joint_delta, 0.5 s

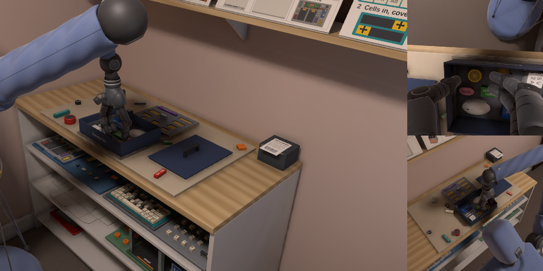R joints 131 39 -122 133 -71 19 76, 566 -211 89, 2 -8 -100, -21 98 -8, 60, tips 0 -42 177, 15 40 178, -15 40 178. Torso joints 498. Base. Camera 12 -1432 782, 55 69 -47, 80 -59 7

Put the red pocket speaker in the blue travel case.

R492406572504536540624512t500494500i500506500m500506500 B500500500
